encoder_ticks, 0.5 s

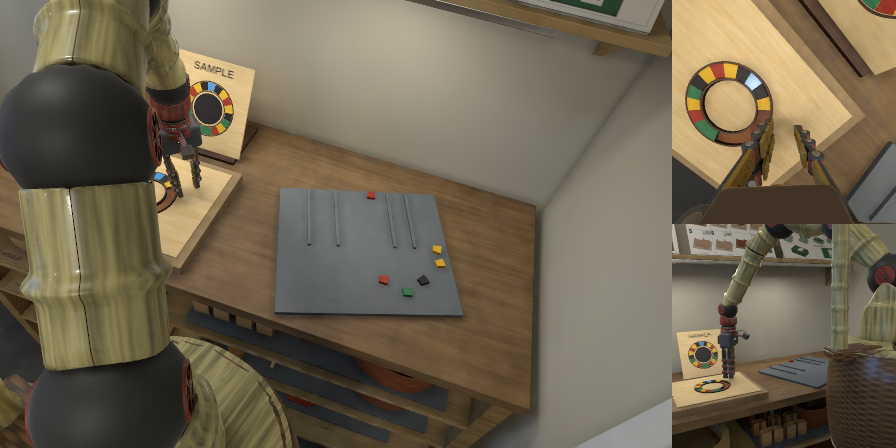R joints -41 42 29 73 1 35 -20, 530 434 952, 0 1 -100, 87 -49 0, 32. Torso joints 415. Base. Camera -10 -185 1768, 60 24 -76, 49 -86 11
1585,2530,2373,2881,2056,2445,1817,32,415,0,0,2048

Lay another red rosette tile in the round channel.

1719,2438,2431,2997,2050,2369,1811,32,415,0,0,2048
